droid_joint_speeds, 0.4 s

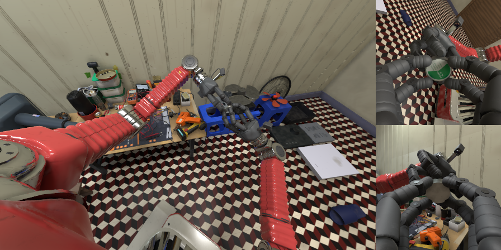R joints 51 -6 -14 73 115 -66 -9, 653 100 600, 14 89 42, 98 -18 5, 13, tips 19 -15 145, 18 14 145, -18 17 146, -18 -18 146. L joints 72 26 -22 79 -78 95 -116, 654 110 603, -16 -89 -42, -79 -14 59, 20, tips 19 19 130, 18 -17 130, -18 -16 130, -18 17 130. Torso joints 55. Camera 250 42 956, 53 35 -78, 55 -84 0

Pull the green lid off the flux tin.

[0.00, 0.00, 0.00, 0.00, 0.00, 0.00, 0.00, 1.00, 0.000, -0.007, 0.003, 0.000, 0.008, 0.005, 0.000, 0.009, 0.006, 0.000, -0.009, 0.006, 0.00, 0.01, 0.01, 0.00, 0.01, 0.01, 0.00, 0.96, 0.000, 0.002, 0.003, 0.000, -0.006, 0.004, 0.000, -0.006, 0.005, 0.000, 0.005, 0.003, 0.000]
